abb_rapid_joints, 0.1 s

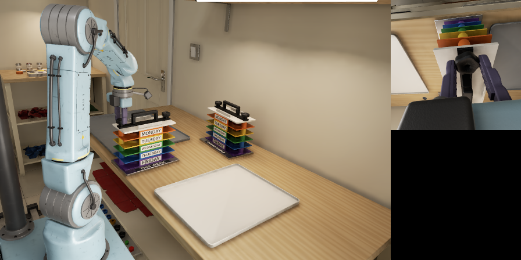R joints -32 3 15 116 -21 73 -162, 310 255 193, -1 -1 -100, -15 99 -1, 31. Torso joints 469. Base. Camera -80 -673 546, 57 74 -36, 81 -59 6
MoveAbsJ [-31.6,2.5,14.6,115.9,-21.2,73.4,-162.3], vmax, fine, tool0;
g_MoveTo 31.5;
Set_torso [469.5];
Set_base [0.0,0.0,0.0];

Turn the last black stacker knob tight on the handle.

MoveAbsJ [-31.7,2.5,14.6,115.9,-21.2,73.4,-160.2], vmax, fine, tool0;
g_MoveTo 1.2;
Set_base [0.0,0.1,0.0];
